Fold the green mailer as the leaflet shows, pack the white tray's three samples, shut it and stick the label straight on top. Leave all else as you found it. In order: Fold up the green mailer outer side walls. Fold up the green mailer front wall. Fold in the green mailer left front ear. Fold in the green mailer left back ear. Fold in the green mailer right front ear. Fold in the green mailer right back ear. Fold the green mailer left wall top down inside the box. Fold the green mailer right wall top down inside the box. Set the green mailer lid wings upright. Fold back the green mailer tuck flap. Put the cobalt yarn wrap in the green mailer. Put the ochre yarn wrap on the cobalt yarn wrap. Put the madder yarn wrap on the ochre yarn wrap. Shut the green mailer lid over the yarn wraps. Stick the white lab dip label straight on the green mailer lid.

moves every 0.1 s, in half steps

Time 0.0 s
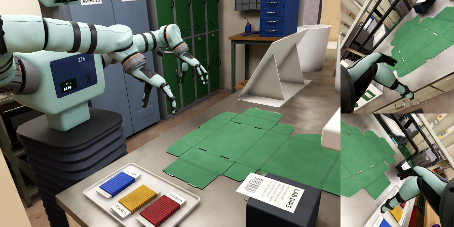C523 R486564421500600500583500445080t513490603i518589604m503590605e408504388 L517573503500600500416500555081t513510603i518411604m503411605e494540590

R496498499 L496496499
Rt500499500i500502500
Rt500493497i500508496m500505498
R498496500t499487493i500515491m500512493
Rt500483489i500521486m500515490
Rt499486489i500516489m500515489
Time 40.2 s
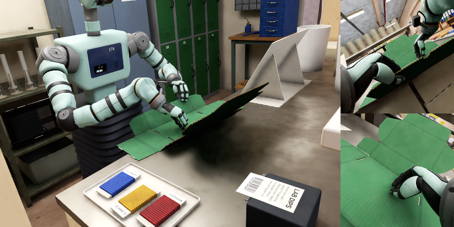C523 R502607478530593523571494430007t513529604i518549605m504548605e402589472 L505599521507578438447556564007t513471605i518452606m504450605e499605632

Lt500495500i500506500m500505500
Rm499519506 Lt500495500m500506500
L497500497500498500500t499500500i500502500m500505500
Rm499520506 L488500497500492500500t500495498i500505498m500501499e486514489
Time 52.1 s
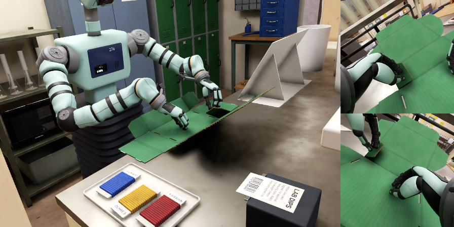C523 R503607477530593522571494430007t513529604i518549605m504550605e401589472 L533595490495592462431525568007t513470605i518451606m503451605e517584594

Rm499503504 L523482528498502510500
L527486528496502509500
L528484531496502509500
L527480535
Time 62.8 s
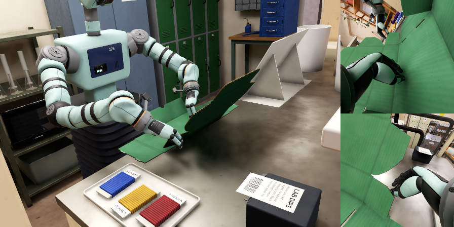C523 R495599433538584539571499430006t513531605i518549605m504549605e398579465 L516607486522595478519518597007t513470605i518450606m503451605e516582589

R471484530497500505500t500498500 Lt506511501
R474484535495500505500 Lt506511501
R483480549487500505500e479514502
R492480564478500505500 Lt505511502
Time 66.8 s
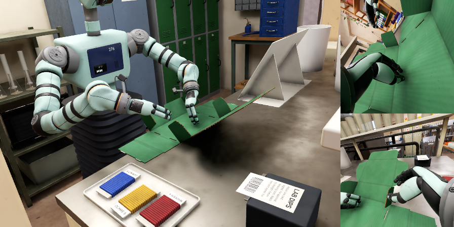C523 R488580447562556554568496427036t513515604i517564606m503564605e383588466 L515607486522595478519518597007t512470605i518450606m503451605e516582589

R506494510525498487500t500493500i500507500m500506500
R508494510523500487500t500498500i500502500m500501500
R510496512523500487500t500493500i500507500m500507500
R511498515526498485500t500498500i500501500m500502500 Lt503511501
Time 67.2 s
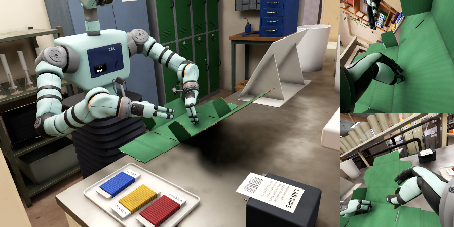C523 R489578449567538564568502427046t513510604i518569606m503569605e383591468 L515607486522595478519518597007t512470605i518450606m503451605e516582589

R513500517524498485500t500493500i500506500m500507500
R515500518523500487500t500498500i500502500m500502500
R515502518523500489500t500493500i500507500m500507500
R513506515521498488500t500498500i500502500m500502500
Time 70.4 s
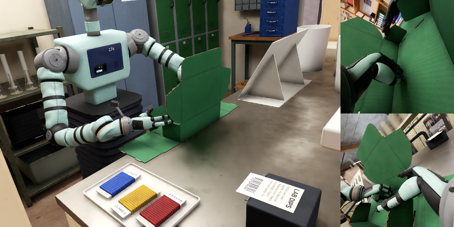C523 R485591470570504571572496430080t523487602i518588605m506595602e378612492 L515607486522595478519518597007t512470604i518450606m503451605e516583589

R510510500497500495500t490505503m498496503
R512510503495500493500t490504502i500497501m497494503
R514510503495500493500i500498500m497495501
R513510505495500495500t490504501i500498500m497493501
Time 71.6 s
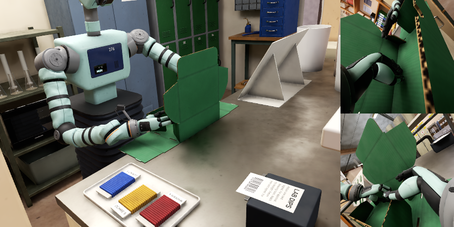C523 R490593471570504571571486431042t521520605i517573608m506576605e384613495 L515607486522595478519518597006t512469604i518450606m503451605e516583589

Rt494528492i500474497m497486499
Rt496514495i500483496
Rt496493502i500499498m497497500
R502506502t496476505i501509500m497492500
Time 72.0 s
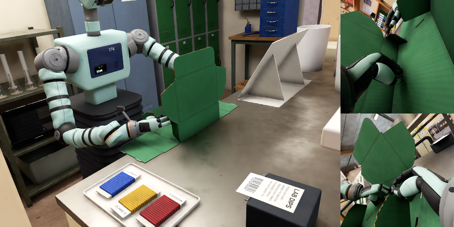C523 R490594471570503571571485431013t515536601i517554605m506569605e384613496 L515607486522595478519518597007t512470604i518450606m503451605e516583589

R502506502502500502500t497472505i501515501m497497501
Rt498470502i501517500m496503500
Rt497468499i500518500m496511500
Rt495470497m496512500
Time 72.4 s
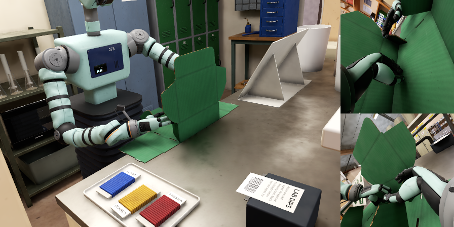C523 R490593471570504571571486431056t519506605i518575605m505574606e384613495 L515607486522595478519518597007t512470604i518450606m503451605e516583589

Rt492475495m496511499
Rt491482495m495508499
Rt491489496
Rt491495497 Lt505511503
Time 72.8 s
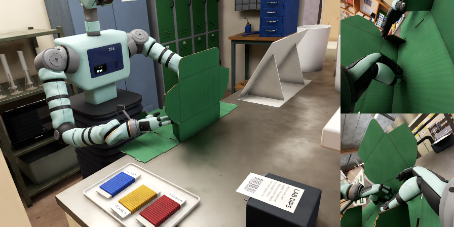C523 R490593471570505572571486431080t515488602i518579605m506582605e384613495 L515607486522595478519518597006t512470604i518450606m503451605e516583589

Rt491500499m494502500
Rt492503500m494501500
R500512500504502501500t493504500m493500500
R500508498510500508500t495505499
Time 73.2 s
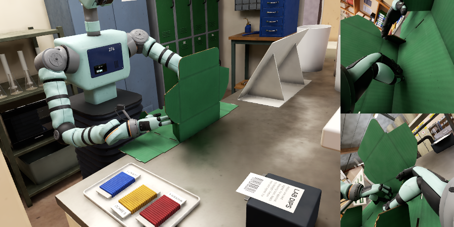C523 R490593471569505572572487432074t510493603i518579605m505581605e384613495 L515607486522595478519518597006t512469604i518450606m503451605e516583589

R500504498517500516500t496504499m493499499 L502510500t504512502
R503500497520500521500 L502498500
R502500492522498523500t504504502m492500499 L503482503499498504500
R502500492522498523500t505504502 L505468507497490514500
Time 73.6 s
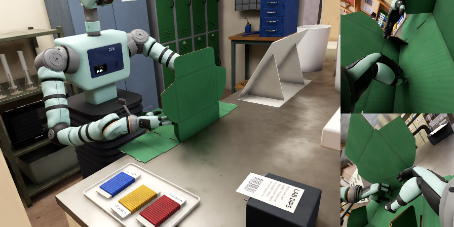C523 R490591471568505573573505432068t509497603i518579605m505576605e381610489 L516605487520595478517519597016t515479606i518450606m503451605e517582589

R499500494520496523500t505496501i500501501m495505500 L503460513492484525500t499497500i500501500
R497500493520492523500t503505502i500493501m498501500 L503460515491482531500t497492499
R497500495517490524500t501500501i500501500m497505500 L503460515491482531500t497491498
R497500495515488524500t501497500i500507499m497511499e505474468 L505460515491480531500
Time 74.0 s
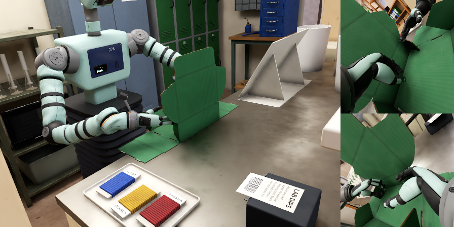C523 R490589470562507578575523438065t512499605i518577606m507576605e380605481 L516596490502596473498527596009t513472605i518451606m503451605e519581593

R497498497516486522500t500497500i500507500m496510500 L504462517491480531500
R494502499509486514500t500493499i500506500m494516499 L504466521491482531500
R492504498505486507500t500498500i500502500m495511499 L505468524491482531500t500499500
R492506498503486505500t500494498i500506498m494516497 L505470524491482531500
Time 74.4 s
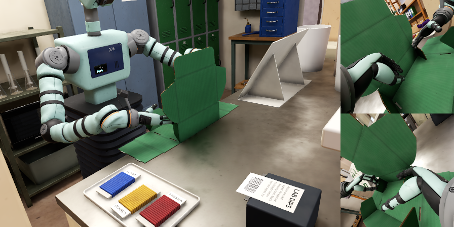C523 R488588470553507584579530447080t513493604i518586605m508586606e382600476 L517588494483593466477530593007t513471604i518451606m503451605e520582598

R492506498501486504500t500498499i500503499m493512497 L505474526491482531500
R492506498502486502500t500492497i500507497m491516494 L504478529491482531500
R492506498502486502500t500498500i499500500m491508497 L503482531493482531500m500501500e493518531
R492506498500486502500t500495498i499505498m489512494 L503484533493482531500
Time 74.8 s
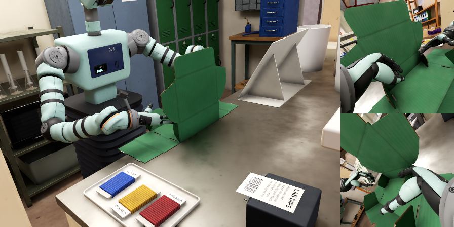C523 R486588471544509589585529456080t513487602i518591604m507595604e383598475 L517583501467584457457527586006t513470605i518451606m503451605e520584605

R492508498500486502500t500497498i500503498m489510494 L505484534491482531500
R492508500500486500500t500492495i500509494m488514489 L504486536491482531500
R492510500500488500500t500496498i500502498m488508494 L504488540491482531500
R492510498500488500500t500495497i500506496m487510491 L504492540491482531500
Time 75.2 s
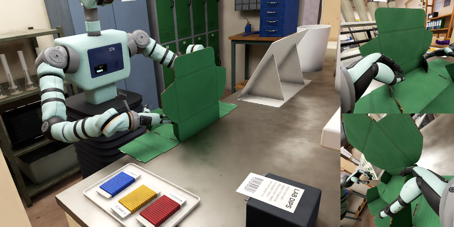C523 R484588472535510593590524464080t513481599i518597600m506601599e385597474 L518580509456572446440521577006t513470605i518451606m503452605e518588615

R492510498500488500500t498495497i500505497m486510491 L502494537491482531500t500499500
R492512498500488500500t500492494i500509494m486513488 L498494536491482531500
R492514498498490498500t500496497i500504497m486509492 L494496536493482531500
R492518500496496491500t501495495i500505495m486511489 L491498533493482531500
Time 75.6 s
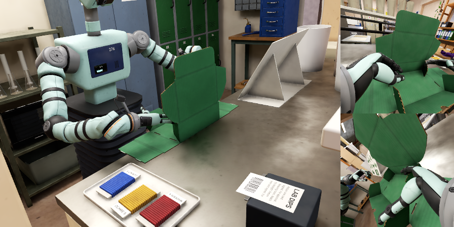C523 R483589472528512595594517470080t512475594i518604595m504609592e387597474 L517579518449556435426509566005t513469605i518451606m503452605e514592624

R492522498495500485500t500496497i500504497 L487500530491482531500i500501500
R494524499496502483500m487507492 L484500527492482529500
R496524501496504483500t500499499m488503496 L480502526492482529500e462534524
R498522502496506483500m488501499 L476506525491482531500e454538521
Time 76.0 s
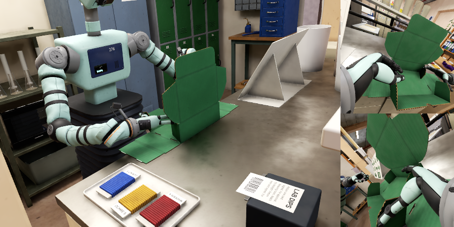C523 R482592473532513594595498468080t512471592i518608592m503615587e387602479 L514579524448539424416494555004t513469605i518452606m503452605e507598632

R498520500497506485500m488499501 L472508523491482531500e451536518
R498516498m489497502 L467510519491482531500e448538515
Rm490496502 L463510519491482531500e441540509
Rm490495503 L462512516491482531500e435540506
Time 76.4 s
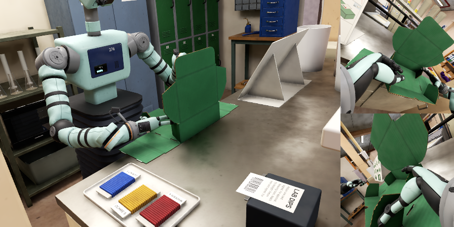C523 R482594473534514593594490467080t512471591i518608592m502614589e387604482 L507581529452522415413477543004t513469605i518452606m503452605e495607635

Rm491494503 L464520513494484529500e427538504
Rm491494503 L471536504494486525500e422538499
Rm491494503 L479542495493488521500e429532499
Rm491494504 L489528495
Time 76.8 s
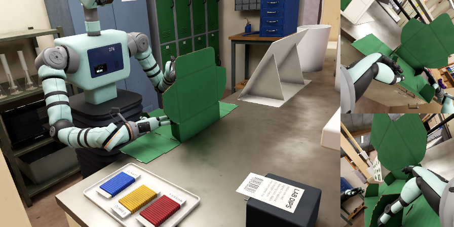C523 R482594473535513593594490467080t513471591i518608592m503611591e387604482 L501588529458510410414463536004t513469605i518452606m503452605e478615636

Rm491493504 L496508499499498504500
hold
Rm491493503
hold
Rm491493503
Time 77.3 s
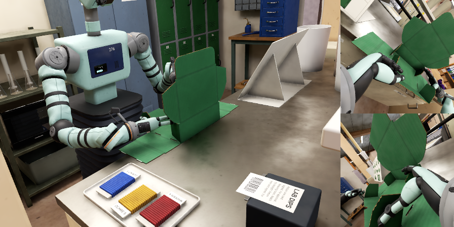C523 R482594473535513593594490466080t513471591i518608592m503609592e387604482 L501589529458509410414462535004t513469605i518452606m503452605e477616636

hold
L500496502
Rm491493503
hold
hold
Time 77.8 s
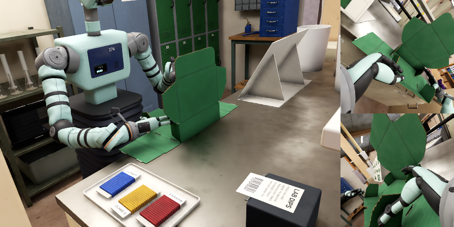C523 R482594473535513593594490466080t513472591i518608592m503608593e387604482 L501588529458509410414462536004t513469605i518452606m503452605e477616636

Rm491494504 L516498485
L529498470500498500500
L532500464
Rm491493503 L532502464
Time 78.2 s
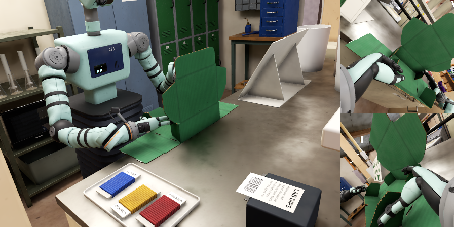C523 R482594473535513593594490466080t513472591i518608592m503609594e387604482 L506588524459509409414463535002t513469605i518452606m504457603e481615631

L535504463
L535510461m499492503
L533516462m499491504
Rm492494502 L528520465m499490504
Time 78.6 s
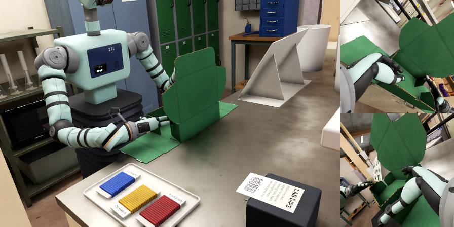C523 R482594473535513593594490466080t513472591i518608592m503608594e387604482 L513589515459509409414463535003t513469605i518452606m504456604e487614623

L517518477m499491504
R501508504505502505500t500500501i500499501m495496502 L506516491m498491503
R505510507503512503500t500501501m496497502 L501514496m498489504
R510510510503522503500t500501502i500498502m498497502 Lm498487504
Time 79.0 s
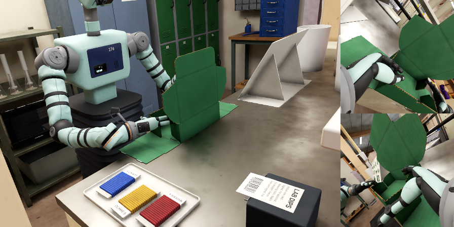C523 R482594473539513591592489462080t513472592i518607593m505607594e386606484 L515590513459509409414464535002t513469605i518452606m504457603e488614621

R513508513505528503500t500503502i500496502m498498501 Lm498486505
R514508511505528503500t500508505i500493504m498496502 Lm497485505
R509506504503520503500t501517508i499487505m497492503
R507504497i499490505 Lm497484505
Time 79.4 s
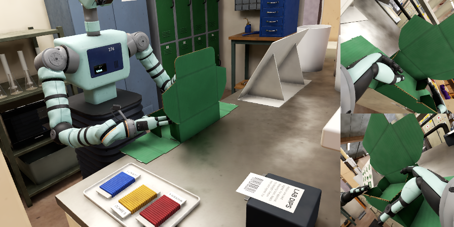C523 R484595475555513582583488446080t513475595i518599597m508606594e383611491 L515590513459509409414464535003t513469605i518452606m504456604e488614620

Rt500510506i500496502m496495503 Lm497484505
R512504501505502503500t500503502i500504499m496499501
Rt500499499i500506497m496501500 Lm496485504
hold
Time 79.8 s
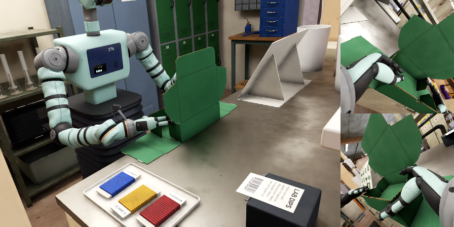C523 R485595474556512582583489445080t513479597i517598598m508604595e383611491 L515590513459509409413464535003t513469605i518452606m504454605e488614621

Rt500502501i500499501m496496503 Lm496484504
Rt500503502
Rt500503502i500499501m497496503
R508506500t500501500i500502499m496498501
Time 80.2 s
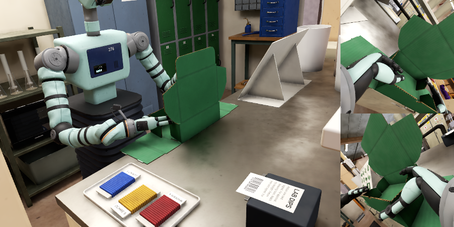C523 R485595475557512582582489444080t513478597i518597598m508603596e383611491 L515589513459509409413464535003t513469605i518452606m504454605e488614620

R513506499503502505500t500496497i500506496m495501499 Lm496483504
R515506499t500495497i500507496m495502499
R513506499503502503500t500495497i500506496m494502499 L503514495
R513506499 L505508495
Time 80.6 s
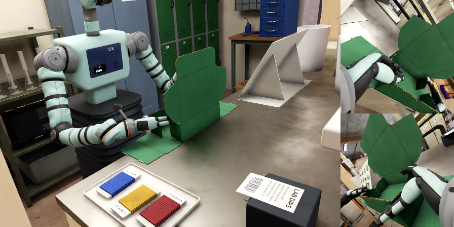C523 R485595474557513581582489444080t513473593i518604595m508605595e383611491 L514589513460509409413464535005t513469605i518452606m503452606e488614620

Rt500499499m493501499 L507502497
Rm492501499 L507496497
L516490510502500498500m497490502
Rm491500500 L538488539505502487500m498494501
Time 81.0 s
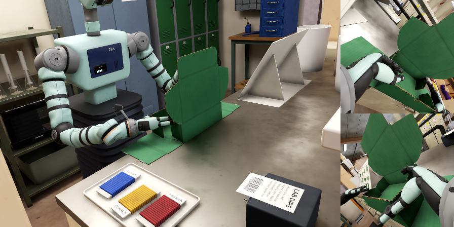C523 R486595474558512581582489443080t513472592i518605594m508607594e384611491 L516588514460511409413464534010t513469605i518452606m501441608e490613621

Rt500501500m490500500 L555490565507504479500m500499500
Rt500502501m493499500 L557504576505504477500m503508498
Rt500506504i499497502m495498501 L555520576506502475500t500501500i500499500m503511497
L553530573508502475500m502510497e498474573
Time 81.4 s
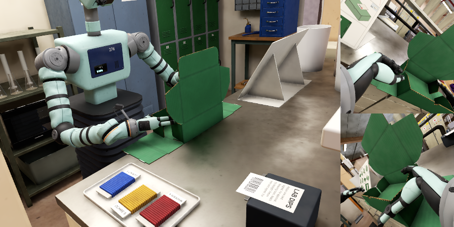C523 R487595474558513581582489443080t513472592i518605594m508607593e384611491 L529589529461522411409478535008t513469605i518452606m502446607e496606637

L552536573508502475500e494474566
L550538570506502475500e493474562
L547546568505502477500e490478553
Rt500503502m495498502 L540558562506502481500e483488539
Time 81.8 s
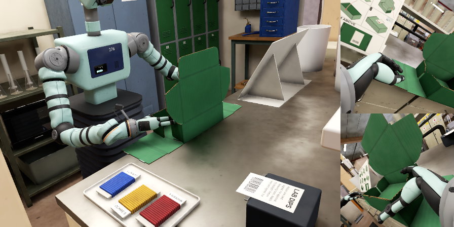C523 R487595474558513581582489443080t513476595i518602596m509607594e384611491 L541599545464533413407494536006t513470605i518451606m503451605e494600651

Ri500499501m495497502 L529570547505502485500e477502520
Ri500499500 L514582528e472520498
R500504500 L503576513
Rt499500500i499501499 L499542504500500498500
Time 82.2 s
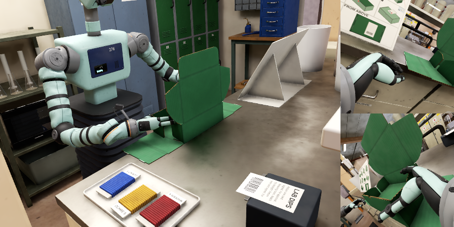C523 R487595474558513581582489443080t514476596i518601596m509606594e384611491 L545616552466537414407500537006t513470605i518451606m503451605e489603652

Rm494498502
Ri499502499
Rt499500499
L498498500
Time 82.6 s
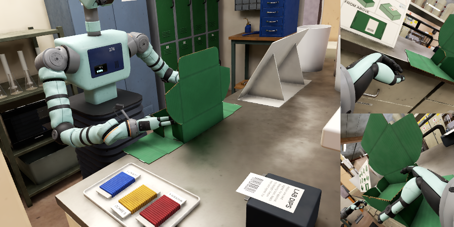C523 R487595474558512581582489443080t513475595i518602595m509607594e384611491 L545617552466537414407500537006t513470605i518451606m503451605e488604652

Ri500502499m494498501 L495500493502490500500
L491504484502476500500
Rt500504504i499499501m495497502 L481502467500472500500
Rt500506504i499498501m495496502 L470498448498476500500t500501500i500499500m500499500
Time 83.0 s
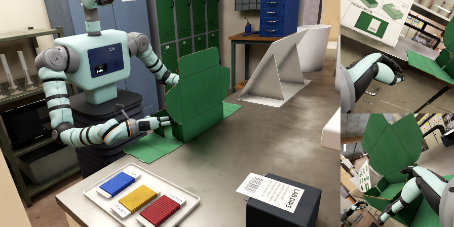C523 R487595474558513581582489443080t513474594i518603595m509607594e384611491 L543618548478538410403500524006t513470605i518451606m503451605e483608649

L476472460502490490500t500503500i500497500m500498500
L489438485509508477500t500501500i500499500m500499500
Rt500502501 L495422497512518472500t500504500i500496500m500497500
Rt499500500i500501499m494498501 L496420491510520472500t500501500i500499500m500499500
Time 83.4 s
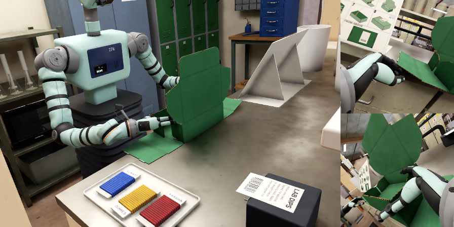C523 R487595474558512581582489443080t513477596i518601596m509606594e384611491 L540608543482545412404512526010t513472605i518449606m503449605e483610645

Ri500502499 L494422482510520472500t500504500i500495500m500496500
Rt500499499 L489428477512520472500t500501500i500498500m500499500
Ri499502499m494497502 L485438474513520470500t500505500i500493499m500495500e551470491
L484448472511520470500t500501500i500497499m500499500
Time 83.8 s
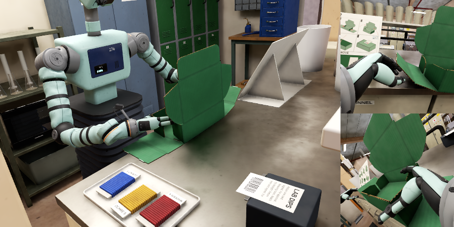C523 R487595474558513580581489443080t513474594i519602595m510609593e384611491 L538593539481556420414529541017t512475605i518446605m503446605e495603644

Rt500501501 L483456467510520472500t500505500i500492499m500495500
Rt500504503i499499501m493495504 L481464467510520472500t500502500i500495500m500499500
Rt500505503i499498501m494495503 L479468467512520472500t500505500i500492500m500495500
L477472466512520472500t500502500i500496501m500498500
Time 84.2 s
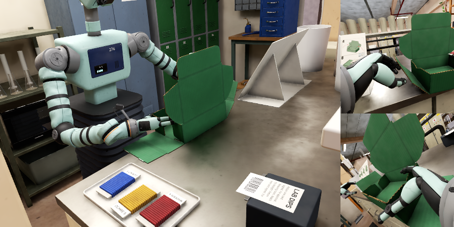C523 R487595474558513581581489443080t513476595i518602596m509608594e384611491 L534585532483567428429543556025t512479605i517439604m503443605e505596641

Rt500502501 L477474466510520472500t500505500i500493501m500495500
Ri500501499m494497501 L477476466510520472500t500502500i500497501m500498500
Rt500499499i500502499 L477480464512520472500t500504500i500495500m500496500
Rm494498501 L477486464513520470500t501502500i501498500m500498500
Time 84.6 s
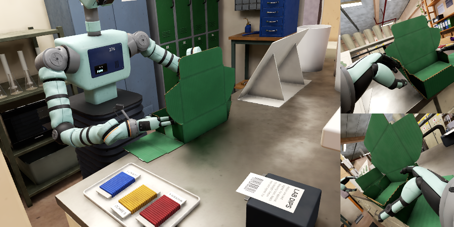C523 R487595474558513581582489443080t513477596i518601596m509607594e384611491 L529581524488576436449551570033t512482605i517435605m503438605e513590635

Rt500499499i499502499 L477490466511520470500t501504500i501495500m500496500
L479492467510520472500t500502500i501497500m501499500
Rt500503502i499500500m494497502 L481496467512520472500t500504500i501495500m501497500
Rt500504503i499499501 L484498470512520472500t500502500i501497500m500499500
